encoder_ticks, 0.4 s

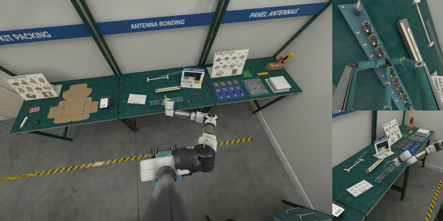R joints 48 36 -83 100 15 -63 134, 670 -101 50, 62 5 -78, 46 -83 31, 14, tips 0 -13 199, 12 6 199, -12 7 199. Torso joints 457. Base. Camera 39 -16 1160, 41 -6 -91, -16 -99 0
2594,2454,1109,3183,2221,1326,3571,14,0,-13,199,12,6,199,-12,7,199,457,0,0,2048

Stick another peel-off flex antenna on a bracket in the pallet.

2589,2453,1107,3174,2218,1343,3563,14,0,-14,199,11,6,199,-12,7,199,457,0,0,2048
